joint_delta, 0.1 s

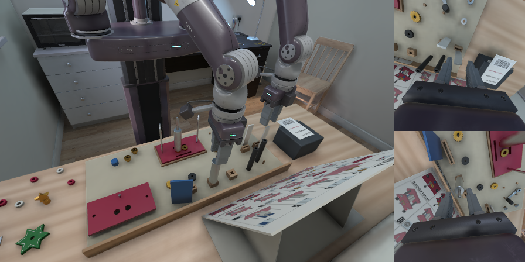R joints -23 66 9 53 0 52 -54, 561 28 147, 0 0 -100, -98 21 0, 35. L joints 10 45 21 84 0 29 -3, 492 267 141, 0 0 -100, -13 99 0, 35. Torso joints 867. Base. Camera 815 -184 497, -67 37 -65, 44 90 5

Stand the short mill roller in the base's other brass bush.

R501500500500500500499500 L498499500501500501502500 B500500500
